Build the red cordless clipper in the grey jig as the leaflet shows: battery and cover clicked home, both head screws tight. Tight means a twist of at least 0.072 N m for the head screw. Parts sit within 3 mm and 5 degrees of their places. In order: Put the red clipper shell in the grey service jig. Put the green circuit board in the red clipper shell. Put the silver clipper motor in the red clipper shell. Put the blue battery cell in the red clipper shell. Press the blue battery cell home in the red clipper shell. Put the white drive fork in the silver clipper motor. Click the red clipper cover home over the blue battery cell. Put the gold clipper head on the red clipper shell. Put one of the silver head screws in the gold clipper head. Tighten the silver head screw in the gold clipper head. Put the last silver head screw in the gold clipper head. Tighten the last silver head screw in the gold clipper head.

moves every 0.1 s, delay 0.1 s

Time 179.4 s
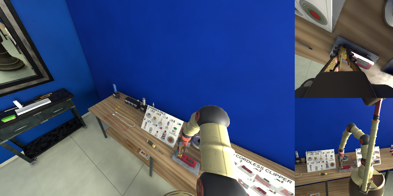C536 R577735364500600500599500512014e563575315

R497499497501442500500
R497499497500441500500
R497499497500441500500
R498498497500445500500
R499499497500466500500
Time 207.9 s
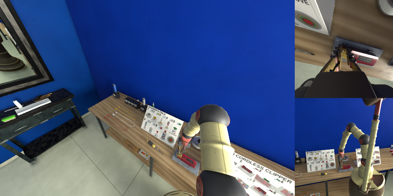C536 R577736364500600500598500481014e564575316

R498501499500466500500
R499500499500488500487
R500500497
hold
R500500497
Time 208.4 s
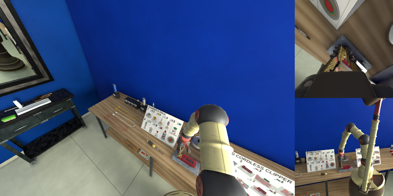C536 R576737364500600500597500522013e563575317

hold
hold
hold
hold
hold
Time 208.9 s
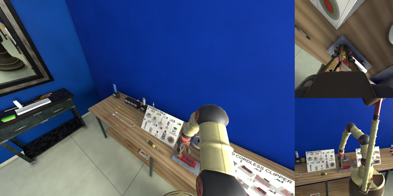C536 R576737364500600500597500522008e563575317

hold
R501499497500525500500
R503499497500550500500
R503500497500559500500
R503500496500560500500
R502499495499560500500
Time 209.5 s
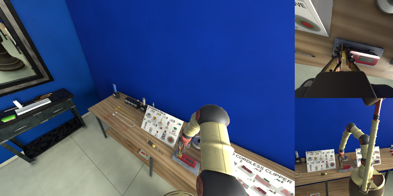C536 R578737364500600501584500446008e564575316

R501499495499560500500
R500500494499560499500
R500499494500556499500
R499499496500535500500
R499500497499513500500
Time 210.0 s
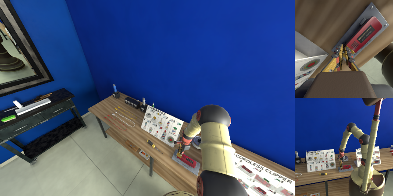C536 R578737363500600501504501400008e565575316

hold
R499499498500501500500
hold
hold
R499499498500500500510
R499499498500500500506
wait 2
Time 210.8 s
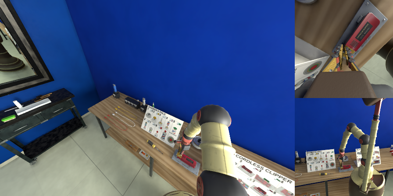C536 R578737362500600500501500400008e565575316

hold
hold
R499500499
hold
hold
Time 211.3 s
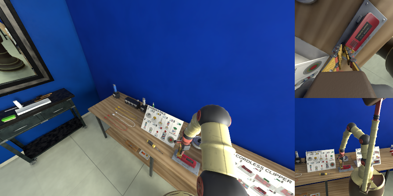C536 R578737363500600500501500400013e565575316

R498498500500476500500
R498497502500451500500
R498497503500442500500
R498497502500441501500
R498498501500441501500
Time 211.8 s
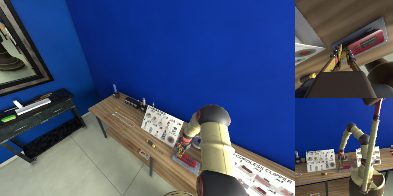C536 R578736363500600500556500417014e564574316

R497498501501442500500
R496500500501442500500
R496501499500445500500
R498501499500466500500
R499500499500488500487
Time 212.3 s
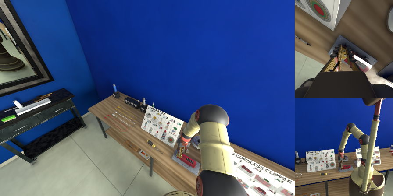C536 R576737364500600500599500512014e563575317

hold
hold
hold
hold
hold
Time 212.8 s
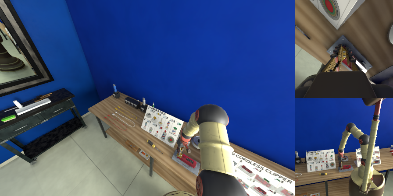C536 R576737364500600501597500522009e563575317

hold
hold
hold
hold
R501499497500525500500
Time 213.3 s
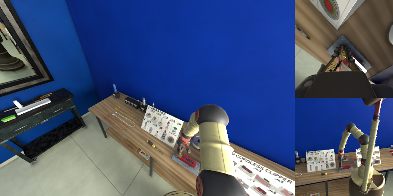C536 R576737364500600501597500522008e563575317

R503499497500550500500
R503500496499559500500
R503500496499560500500
R502499495500560500500
R501499495500560499500
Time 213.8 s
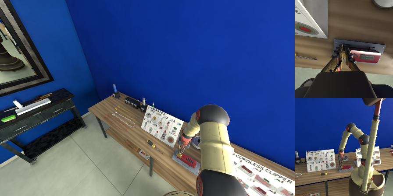C536 R578737364500600500584500446008e564575316

R500499494499560499500
R499499494499556500500
R499500496500535500500
R499499497500513500500
hold
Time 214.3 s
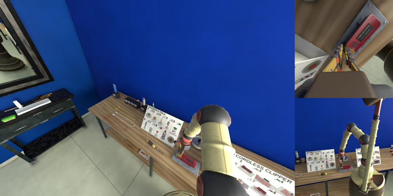C536 R578737363500600500502500400008e564575316

hold
R499499498500501500510
R498499498500501500506
hold
hold
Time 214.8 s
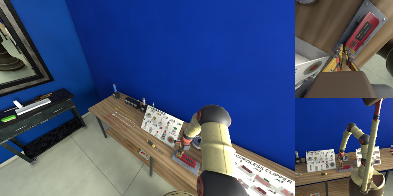C536 R578737363500600501501501400008e564575316

hold
R499500498
hold
hold
hold
hold
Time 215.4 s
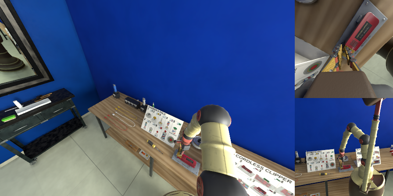C536 R578737363500600501501501400013e565575316

R499498500499475500500
R498497502499450500500
R498496503500442500500
R498497502501442501500
R498498501501442501500
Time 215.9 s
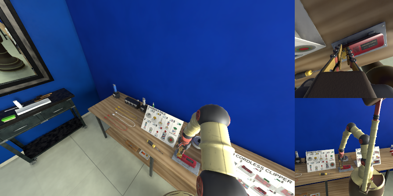C536 R578736363500600500565500424014e564574316

R497499501500441500500
R496500500500441500500
R496501500500446500500
R498501499500466500500
R499501498500488500487
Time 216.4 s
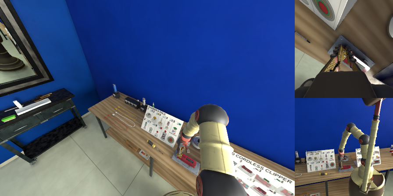C536 R576737364500600500598500517014e563575317

hold
hold
hold
hold
hold
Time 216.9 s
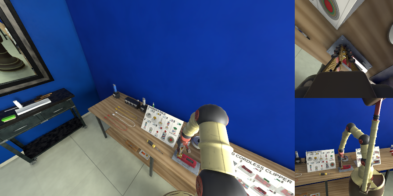C536 R576737365500600500598500522009e563575317

hold
hold
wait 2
R500500497500500500510
R500500497500500500506
hold
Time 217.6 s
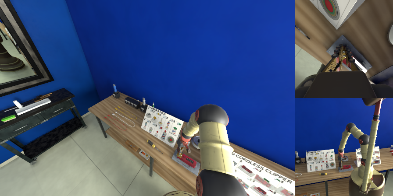C536 R576737364500600500597500523008e564575317

hold
hold
hold
hold
hold
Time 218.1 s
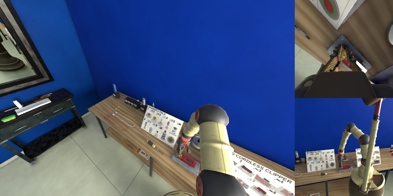C536 R576737365500600501597500523014e563575317

R499499497
hold
hold
R499501498
R499501498500501500486
hold
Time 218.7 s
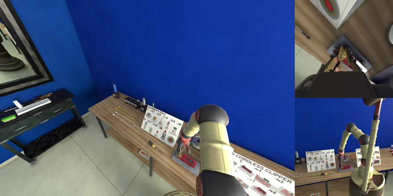C536 R576737364500600500597500522014e563575317

hold
hold
hold
hold
hold
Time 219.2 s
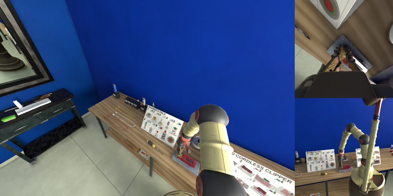C536 R576737364500600500598500522009e563575317

hold
hold
hold
R502500499500525500500
R503500498500550500500
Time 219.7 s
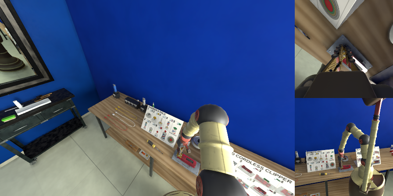C536 R576737364500600500598500518008e563575317

R503500498500559499500
R503500497500559499500
R503500496500559499500
R503500496500560500500
R502500496500560500500
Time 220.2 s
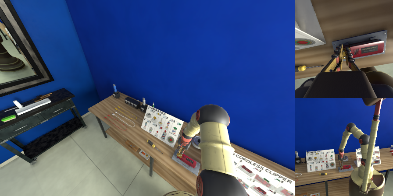C536 R578737364500600500562500421008e564575317

R501500495500556499500
R501500496500535499500
R500500497500513500500
R500500497499503500500
hold
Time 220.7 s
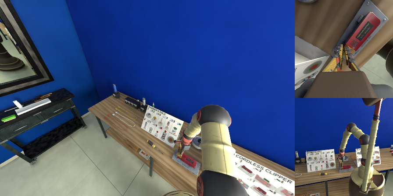C536 R578737363500600501501501400008e565575316

hold
R500500497500500500510
R500500497500500500506
hold
hold
hold
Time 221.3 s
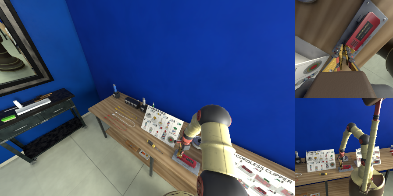C536 R578737363500600501502501400008e565575316

hold
hold
hold
hold
hold
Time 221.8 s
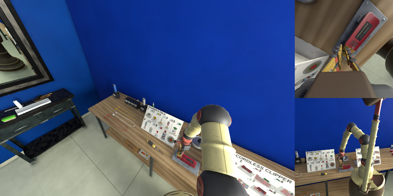C536 R578737363500600500502500400013e565575316

R500499501500476500500
R499497502500451500500
R498496503500442500500
R498497502500442500500
R497498501501442500500
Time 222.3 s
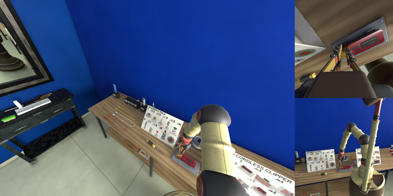C536 R578736363500600500556500417014e564574316

R497499501501441500500
R497500500500441500500
R496501499500446500500
R497501499500466500500
R499501498500488500486
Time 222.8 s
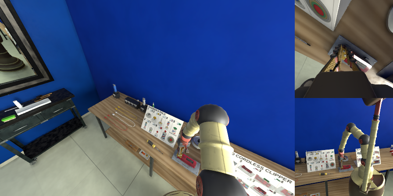C536 R576737364500600500598500517014e563575317

hold
hold
hold
hold
hold
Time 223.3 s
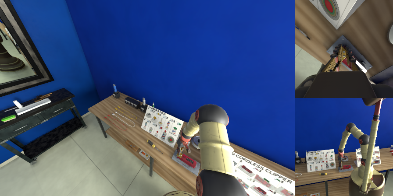C536 R576737365500600501598500522010e564575317

hold
hold
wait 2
R500500498500500500510
R500500498500500500506
hold
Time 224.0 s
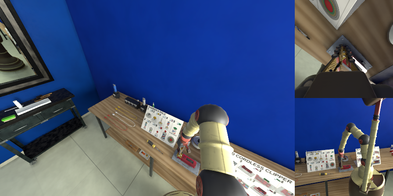C536 R576737365500600501597500523008e564575317

R500500498499501500500
hold
hold
hold
hold
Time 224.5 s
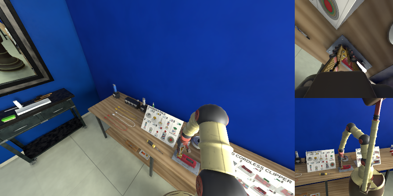C536 R576737365500600500598500522016e563575317

hold
hold
R499499497
hold
hold
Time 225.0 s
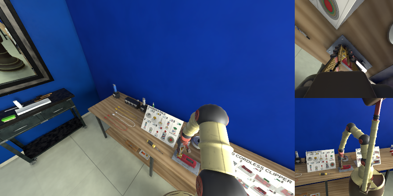C536 R576737364500600500598500522014e563575317

R500501498500500500487
hold
hold
hold
hold
hold
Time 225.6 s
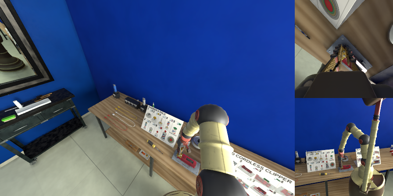C536 R576737364500600500597500522011e564575317

hold
hold
hold
hold
R501500498501525500500
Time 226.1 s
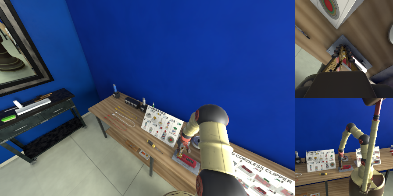C536 R576737364500600500597500522008e564575317

R503500498500550499500
R503500498500559499500
R503500498500556499500
R502500498500535500500
R501500499500513500500
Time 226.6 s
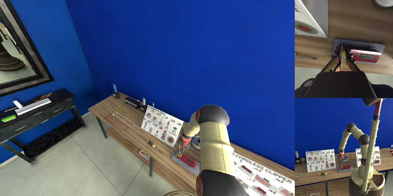C536 R577737364500600500585500447008e564575317

hold
hold
R501500499500500500510
R501500499500500500506
hold
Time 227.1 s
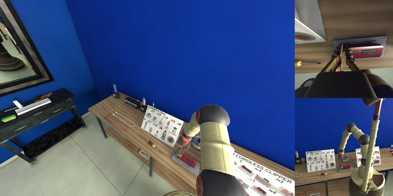C536 R578737364500600500579500438007e565575317

hold
hold
hold
hold
R500501500501501499500
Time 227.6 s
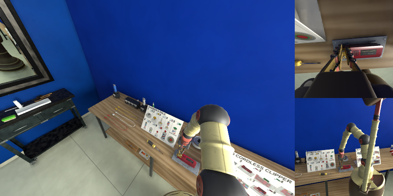C536 R578737364500600499579500438013e565575317

hold
hold
hold
R500490499500500500540
R499478498500500500540
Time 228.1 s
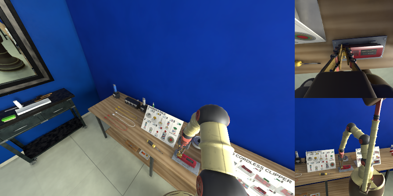C536 R578737364500600500579500438013e564575317

R496467494500500500540
R493462488500500500540
R492462488500501500540
R492465489500501500540
R494473492500500500540
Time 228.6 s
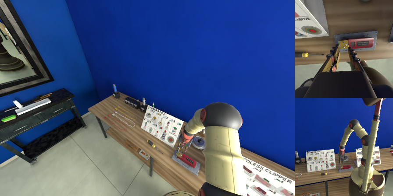C536 R575719360500600501578500438035e560563306

R495481494
R497490498
R499496499
hold
hold
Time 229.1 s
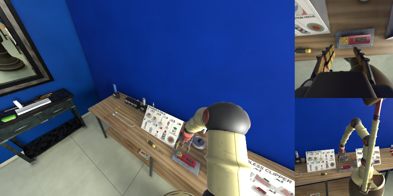C536 R573712358500600500578500438070e558558299

hold
hold
hold
hold
hold
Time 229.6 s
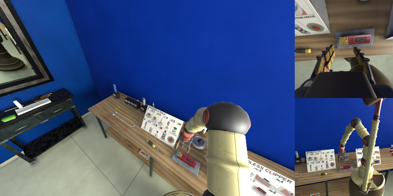C536 R573712358500600500578500438070e558558299

hold
hold
hold
hold
hold
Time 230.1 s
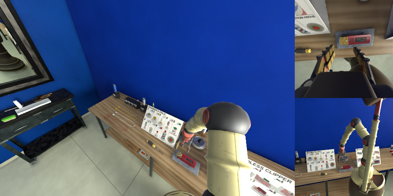C536 R573712358500600500578500438070e558558299

done
